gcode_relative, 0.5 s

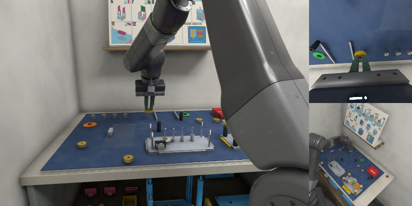R 568 362 859, 37 16 -91, -39 92 0, 10. Base. Camera -165 143 1074, 94 25 -25, 26 -97 0

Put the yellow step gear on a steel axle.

G91 G1 X-111.8 Y-73.6 Z19.6 A0.0 B0.0 C6.5 S0.0
